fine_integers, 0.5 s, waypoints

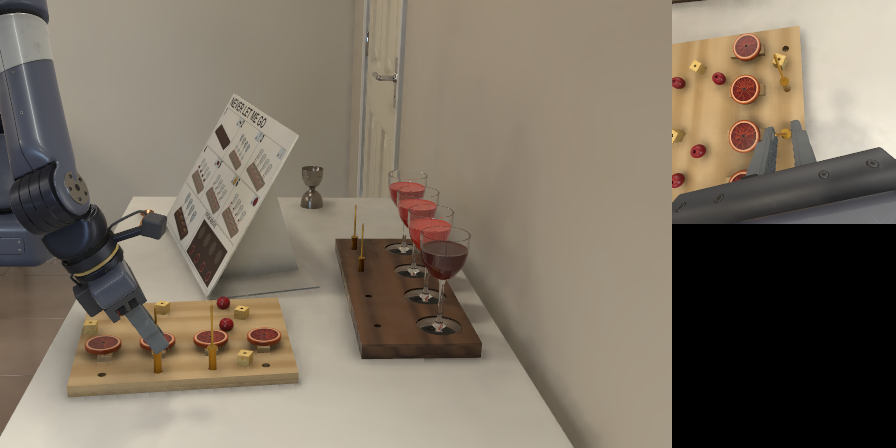R 362 -374 885, 48 16 -87, 32 -95 0, 20. Base. Camera 500 -1331 1348, 9 95 -31, 100 -8 3
36189,-37419,88478,-29185,-4731,-7834,2003,0,0,0

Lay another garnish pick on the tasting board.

36182,-37425,88491,-29184,-4726,-7843,3,15,-48,0
